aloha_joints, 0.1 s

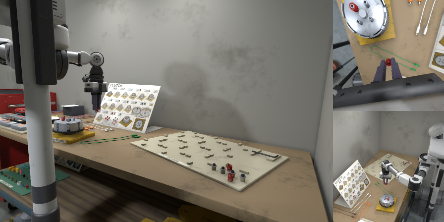R joints -86 98 87 128 81 88 43, 588 132 158, -1 -1 -100, 100 8 -1, 15. Torso joints 680. Base. Camera -174 -592 299, 90 42 -14, 43 -90 4
[-1.493, 1.711, 1.519, 2.240, 1.416, 1.528, 0.742, 0.14, 0.680, 0.000, 0.000, 0.000]

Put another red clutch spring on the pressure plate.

[-1.607, 1.691, 1.515, 2.196, 1.429, 1.551, 0.907, 0.09, 0.680, 0.000, 0.000, 0.000]
